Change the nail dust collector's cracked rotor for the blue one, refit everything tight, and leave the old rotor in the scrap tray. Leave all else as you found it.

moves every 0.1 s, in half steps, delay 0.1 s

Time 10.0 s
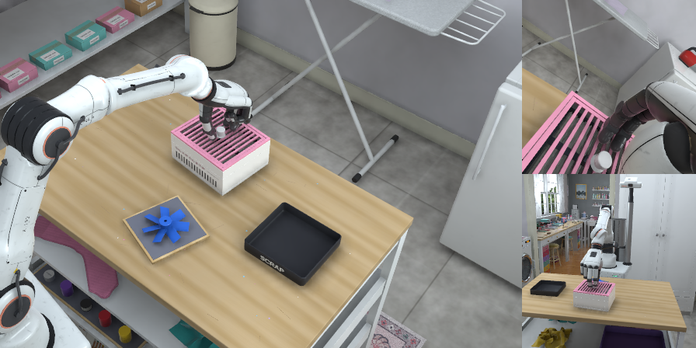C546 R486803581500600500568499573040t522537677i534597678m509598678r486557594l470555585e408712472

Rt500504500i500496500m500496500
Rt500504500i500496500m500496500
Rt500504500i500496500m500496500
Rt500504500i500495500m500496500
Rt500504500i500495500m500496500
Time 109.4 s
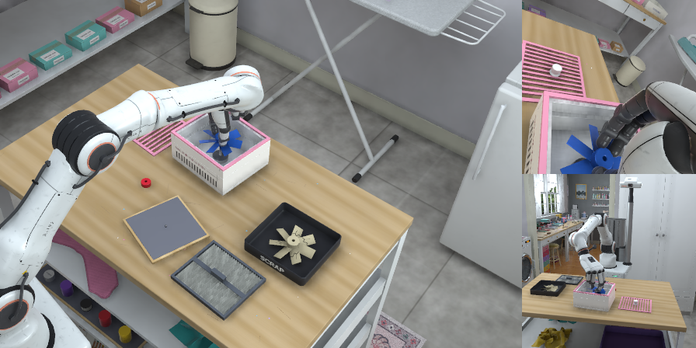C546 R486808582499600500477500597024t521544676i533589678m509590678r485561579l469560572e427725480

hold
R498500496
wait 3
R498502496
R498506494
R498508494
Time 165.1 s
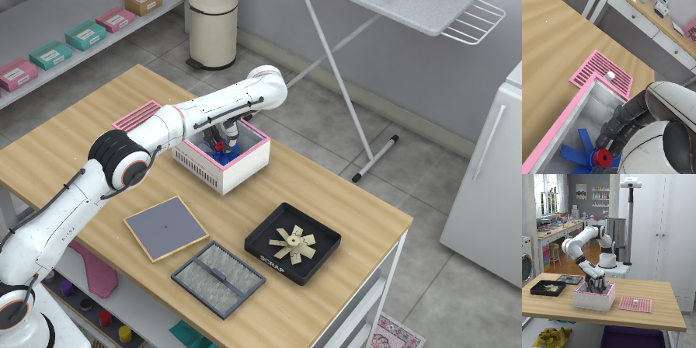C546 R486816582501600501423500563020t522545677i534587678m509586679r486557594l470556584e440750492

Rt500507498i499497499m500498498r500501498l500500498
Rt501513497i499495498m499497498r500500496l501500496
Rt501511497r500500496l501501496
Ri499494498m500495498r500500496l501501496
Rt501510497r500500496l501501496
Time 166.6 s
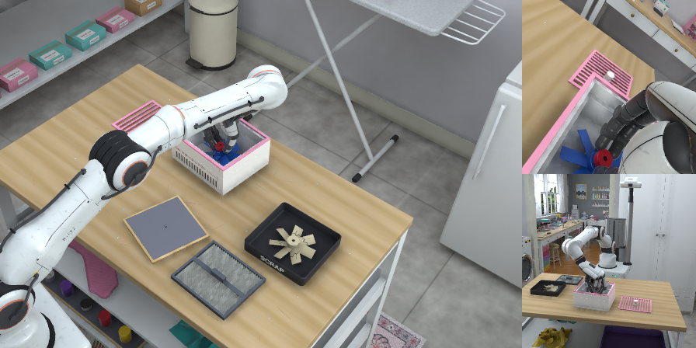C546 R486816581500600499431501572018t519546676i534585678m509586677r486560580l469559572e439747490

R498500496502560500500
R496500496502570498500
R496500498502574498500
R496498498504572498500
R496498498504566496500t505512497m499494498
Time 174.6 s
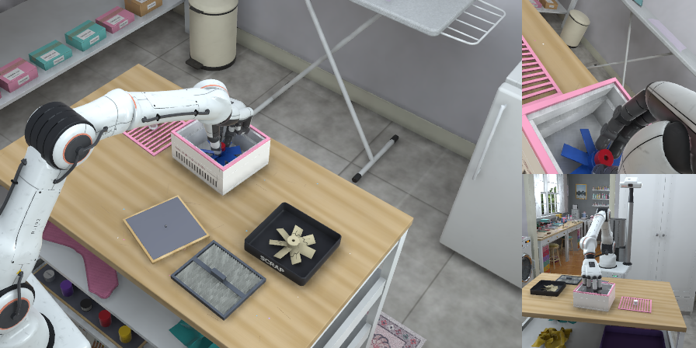C546 R485817581499600500537500593017t521548676i534585677m509586678r485560580l469559572e416716475

R500498500500542498500
R500498500500540498500
R500498500500538498500
R498496500500538498500
R500496500498536498500
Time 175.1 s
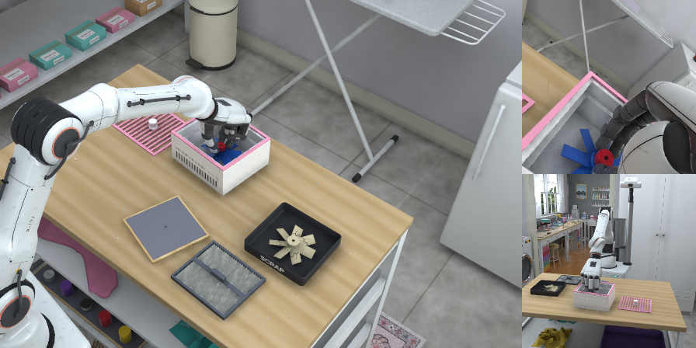C546 R485817581499600500569500572017t521548676i534585678m509587678r485560580l469559572e411714475

R500496500498532498500
R500496500500532498500
R500496500500532498500
R500496500500530498500
R500496500498530498500
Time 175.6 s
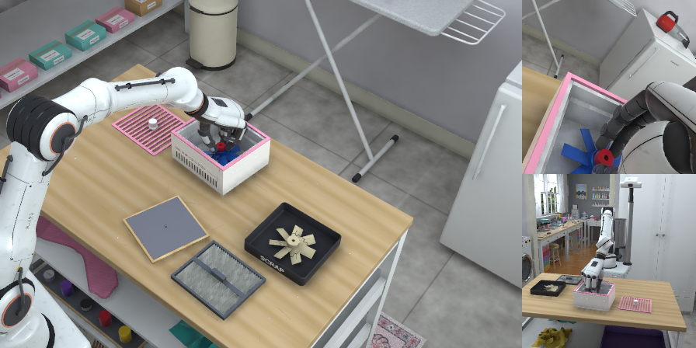C546 R485817581499600500588500548017t521548676i534585678m509587678r485560580l469559572e408715478

R500496500498532498500
R500496500500532498500
R502496500500532498500
R502496500500530500500
R502496498500530500500
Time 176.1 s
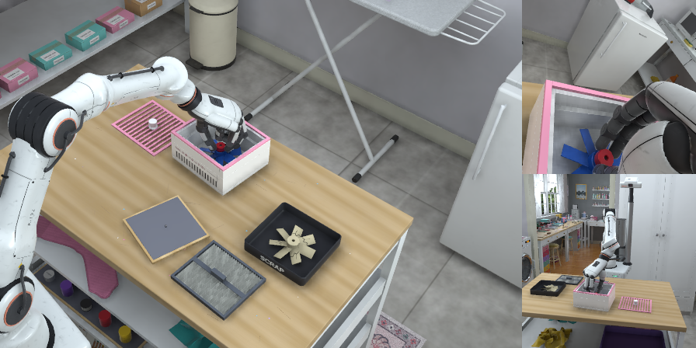C546 R485817581500600500597500523017t520548676i534585678m509587678r485560580l469559572e408718482

R500496498500532500500
R500498498500532500500
R500498498500532500500
R502498498500532500500
R502498498500532500500
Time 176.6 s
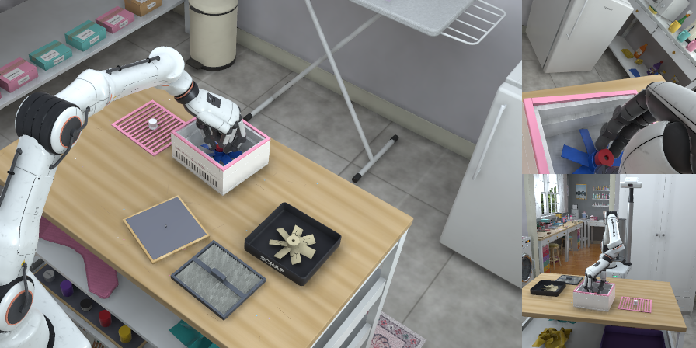C546 R485817581500600500599500490016t518548676i534585677m509587678r485560580l469559572e408723490

R500498496498532500500t508526491i497488496m500485494r500501499
R500498496498530500500
R500498496500532500500
R500498496500532502500t510526491
R500498496500532502500
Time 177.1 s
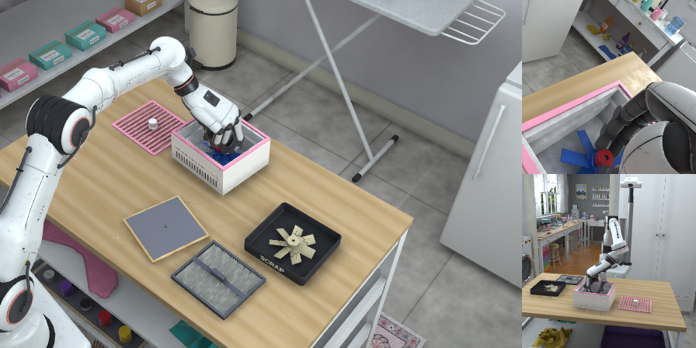C546 R485817582501600500593499463016t517548676i534585678m510587678r486561579l469559572e410729496

R500498496500532500500
R500498496500532500500t511526491
R500498494500530502500
R500500496500492500500t514526491m498484493
hold
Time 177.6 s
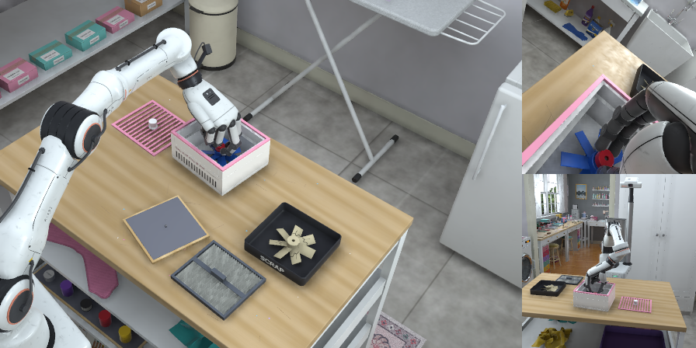C546 R485817582500600499584499446016t516548676i533583677m510587678r486561579l469559572e412737502

Rt515527491
R500500498
hold
R500500496500506500500
R498500494502516500500
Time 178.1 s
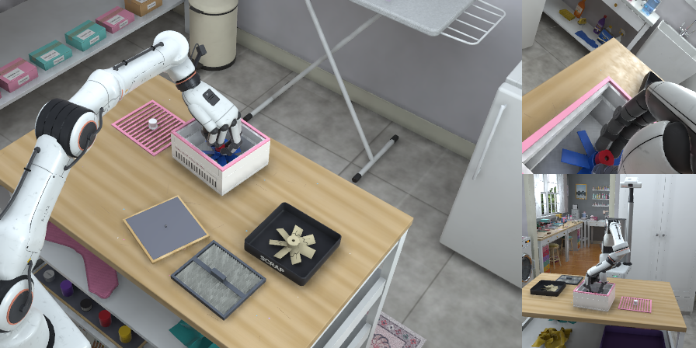C546 R485817582501600499585499448016t521548676i533584677m509587678r486561579l469559572e412737502

R498500494502524500500
R500500494500526500500
R500500494500524500500
R498500492500522502500t504526491m499484493
R498500492500520502500
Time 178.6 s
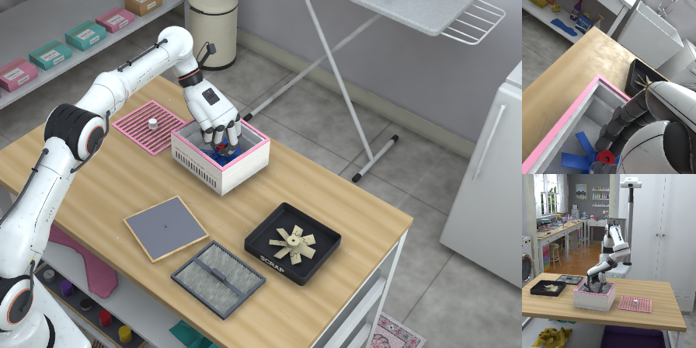C546 R485817582501600500574499433015t525549676i533582677m508587678r486561579l469559572e414743505

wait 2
Rt504523492i498492497m500484493
R498498494t502510497i499497499m500493497
Rt500499500i500501500m499500500
R498494494m500501500
R498480494t500499500i500502500m500501500
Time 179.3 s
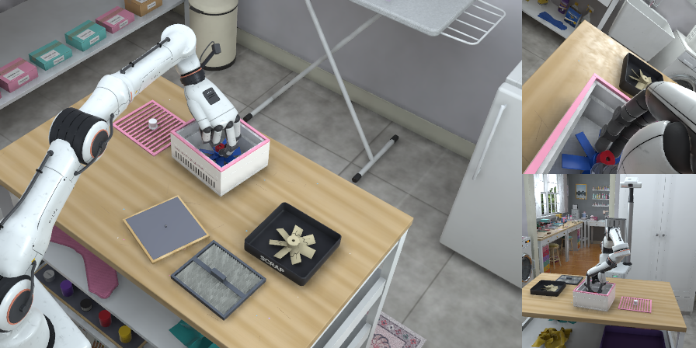C546 R485817581500600500570500428018t523547677i533584677m507589679r486561579l469559572e415747507

R498466494t500501500i500499500
R498448492t500499500i500501500m500502500
R500440486498496500500t499496500i500505500m500503500r500500504l501498505
R502436472498484500500t499495500i500506501m501502500r500498505l500498504
R502440458500474500500t499497500r500497510l501497508
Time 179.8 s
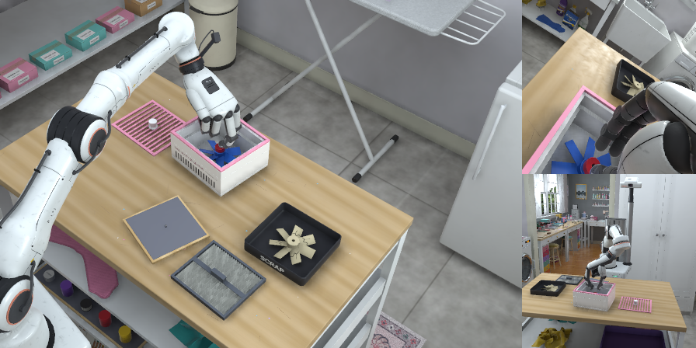C546 R485806580501600500570499429022t523545677i534586677m508591678r486560580l469559573e414745506

R502450444500472500500i500502500r500499506l501499504
R502468434500472500500t499499500i500501500r500500505
R502480426500470500500r500500503l501500502
R503490416500466500500m500499499r500500503
R503496410500466500500r500500503l500500502
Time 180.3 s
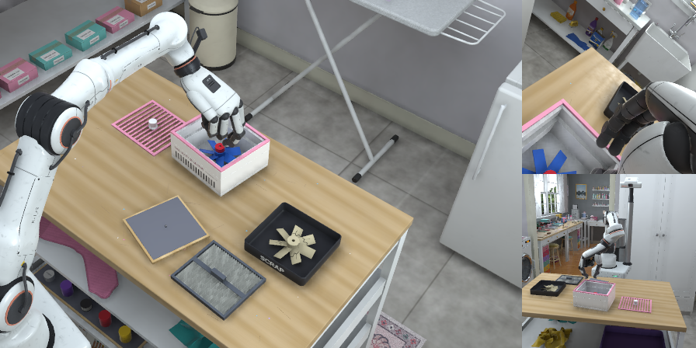C546 R486794563500600500588500453028t522542677i534591678m509592678r486558591l470556580e406715480

R503500408500466500500r500499502l500500503
R503500406500466500500r500499502
R503500408498466500500
R503498408498466498500l501500501
R503498408500466498500
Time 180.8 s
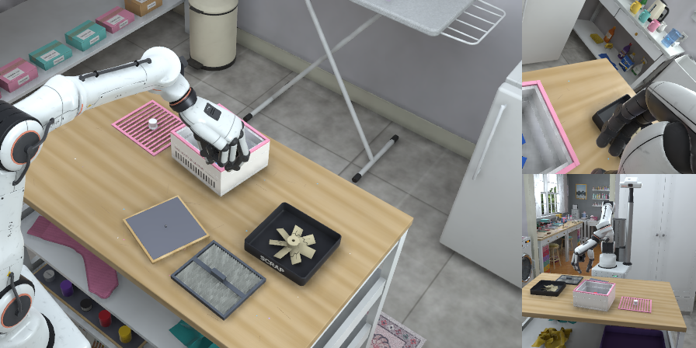C546 R487794538500600500599500486028t522542677i534591678m509591677r486557594l469556584e395703453

R503500408500466500500
R503500408498466500500
R503500408498466500500
R503500408500466500500
R505502412500468500500
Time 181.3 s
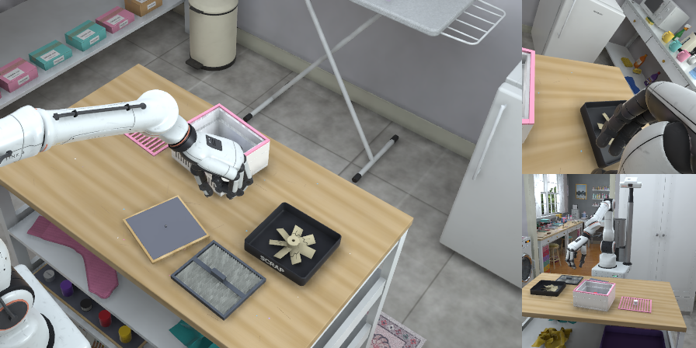C546 R488794513500600500598500520028t522542677i534591678m509591677r486557594l470556584e381700435

R505502422498470500500
R502502430498474500500
R500510434500474500500
R500520438498474502500
R502526442498476502500
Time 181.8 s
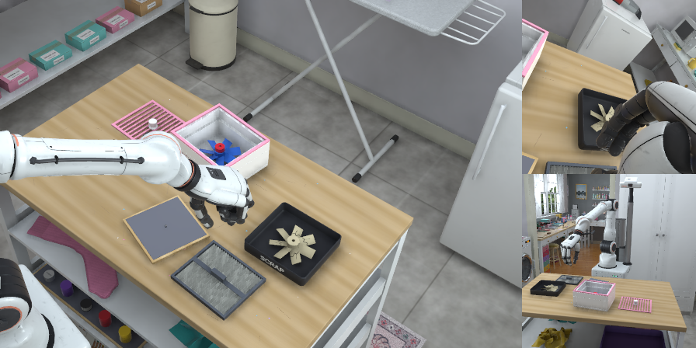C546 R488795495501600500590499544028t522542677i534591678m509591677r486557594l470556584e373701431

R502540452500474500500
R502556460500472500500
R502562472498474500500
R502556484498478500500
R500546492500482500500
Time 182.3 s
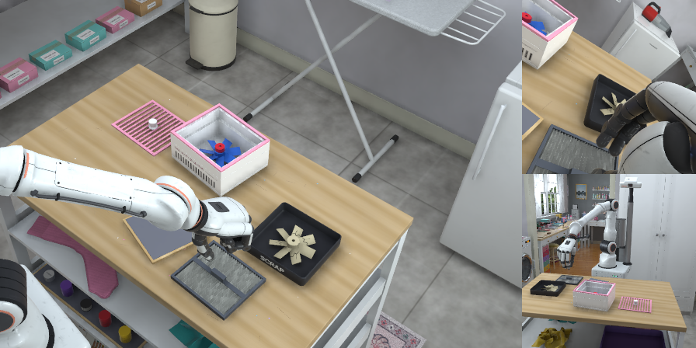C546 R489808483500600500575500567028t522542677i534591678m509591677r486557594l470556584e378700435

R498534496500488500500
R498520500500494500500
R500508500
hold
hold
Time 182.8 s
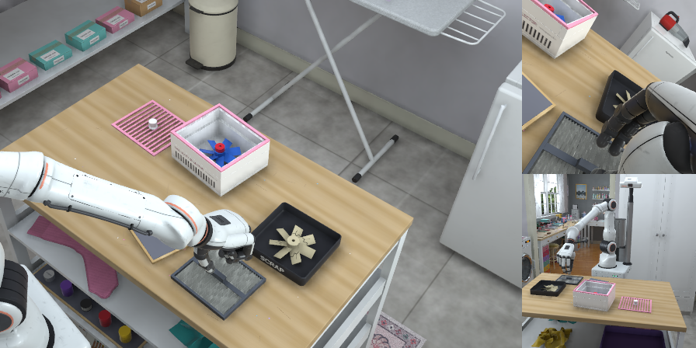C546 R489814482500600500569500572028t522542677i534591678m509591677r486557594l470556584e382700436

hold
hold
hold
R500504502
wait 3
R500512500500494500500
R500524500500488500500
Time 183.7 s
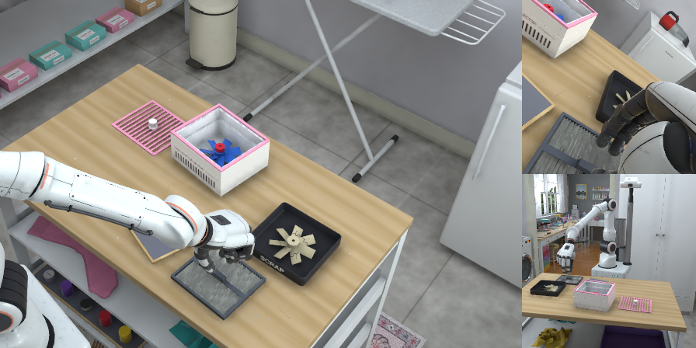C546 R489814482500600500569500573028t522542677i534591678m509591677r486557594l470556584e383700436

R500536498500490500500
R500538498
R498534500
R498528500t500503500i500497500m500498500
R498522500t500505500i500494500m500496500
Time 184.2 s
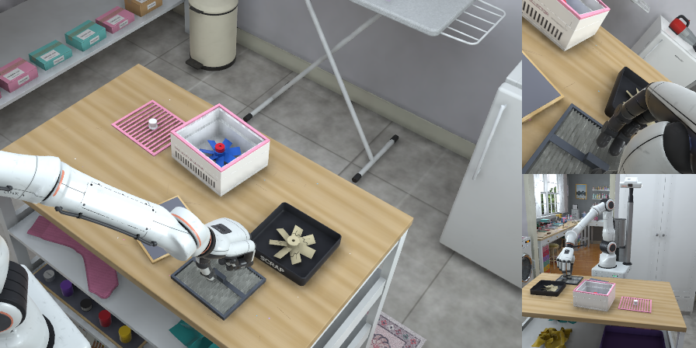C546 R489823482500600500565500576028t522542677i534591678m509591677r486557594l470556584e389700437

R500514498
Rt500505500i500494500m500496501
R500504500500498500500t500504500i500494500m500496500
Rt499504500i500494500m500495500
Rt499504500i500494500m500495500
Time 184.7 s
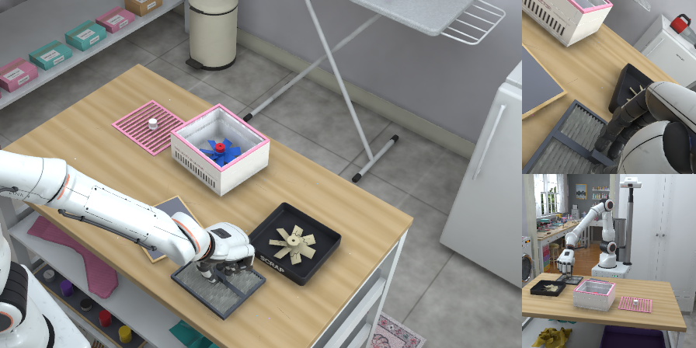C546 R489825482500600500564500577013t522549677i534582679m509584678r486557594l470556584e391700438

Rt499500500i500499499m500495500
R498502498m500495500
Rm500495499
Rt501509498i499495499m500498499r500500499l500500499
R500500500t502517495i498491498m500496497r500500496l500500497
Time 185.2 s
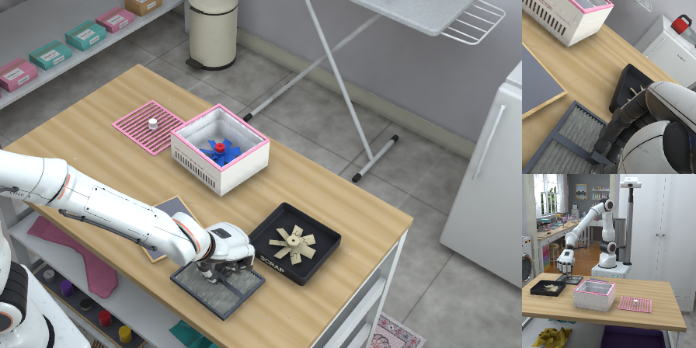C546 R489825482500600500564500577010t521548677i534580678m509578678r486557594l470556584e391700438

R500490500t502522493i498489497m499493496l501500496
R500476500r500500496l501501496
R500458500r500500496l501501496
R498442502r500500496
R498428508500502500500r500501496l500501497
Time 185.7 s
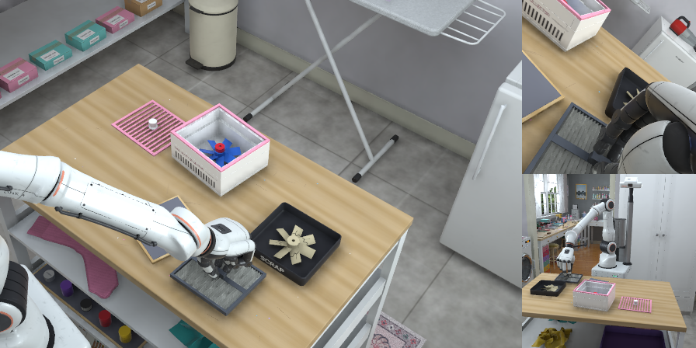C546 R489818483500600500564500577007t521551676i534578678m508579678r486557588l470557578e385700436

R500416516r500501496l500501497
R498412534500502502500
R498416554500502502500t503519494r499501496l500501497
R498430574500502500500
R495450588500502500500
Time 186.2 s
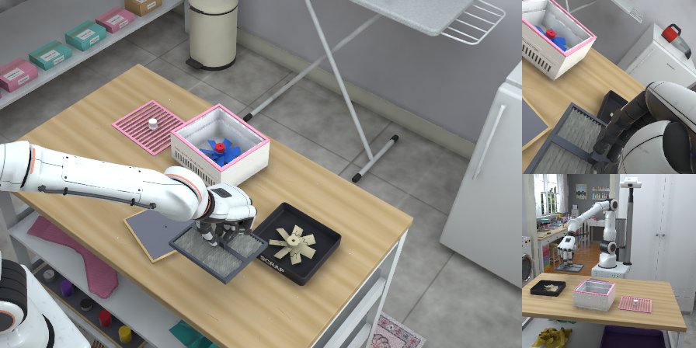C546 R489795492500600500566500575007t521551677i534578678m508579678r486558582l469558574e377700434

R495470600500502500500m500492496r500502498l500501499
R495484604502502500500
R495494606502502500500
R493500606
R493502606504502498500
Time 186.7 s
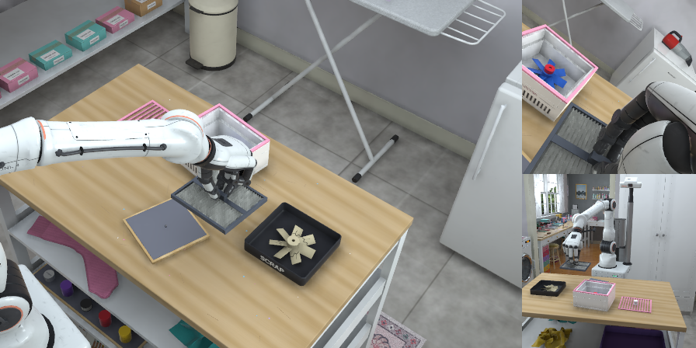C546 R488789517500600498567501574007t521551677i534578678m509579678r486560580l469560573e385700437

R495502606504504498500
R493500606
R493502604
R493502604504502500500
R495502604
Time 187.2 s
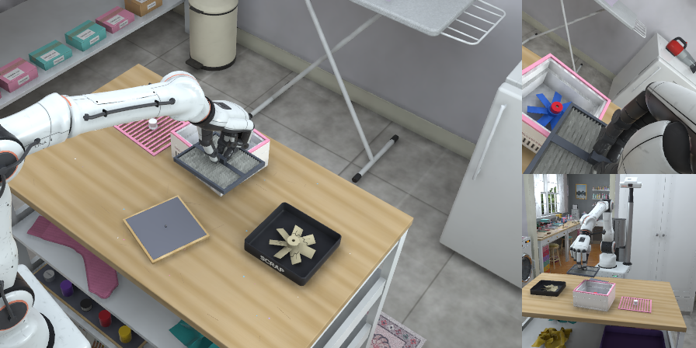C546 R486789546500600498569501573007t521551677i534578678m509579678r486560580l469560573e396702449

R495502598504502498500
R495504592
R495508580504502498500
R498516566
R498528544i498489496r499501499
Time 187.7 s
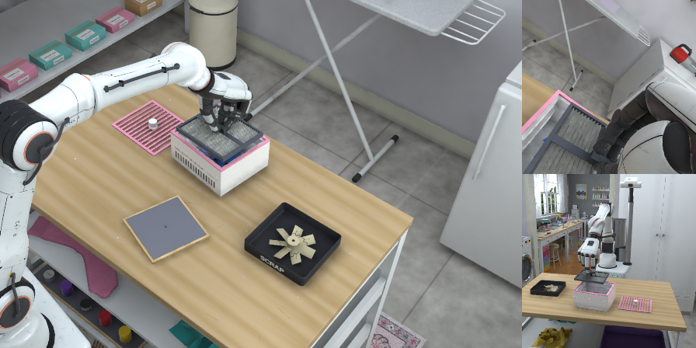C546 R485790575500600499570501571007t521551677i534578678m509579678r486560580l469560573e405709468

R498534528502500500500
R500530512
R500522502
hold
R500504496
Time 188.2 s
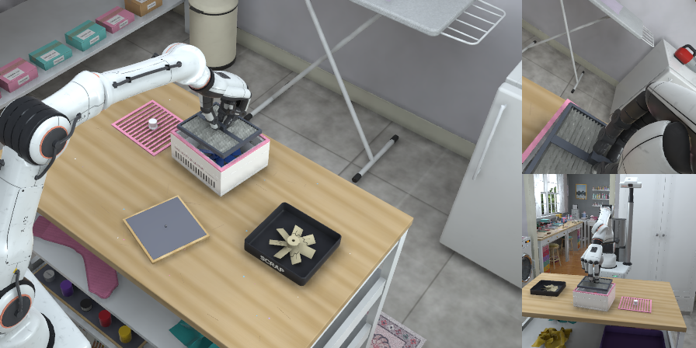C546 R485797581500600499570501571007t521551677i534578678m509579678r485561579l469560572e407711471

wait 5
R500500496
hold
hold
Rt504519494i497489496
hold
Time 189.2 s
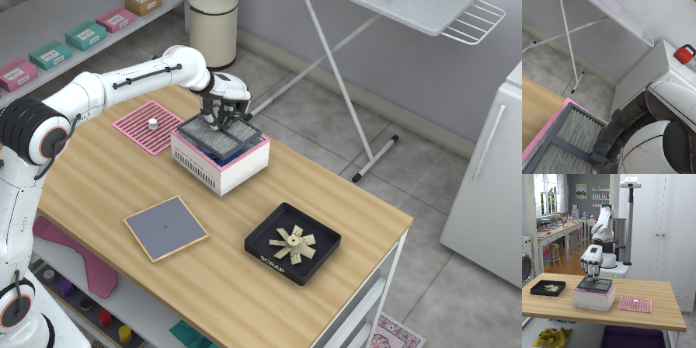C546 R485797581500600500570500571007t521551677i534578678m509579678r485561579l469560572e407711471

R502500496502504496500
R504500496508510490500
R502502496510510488500
R498506496
R498510498
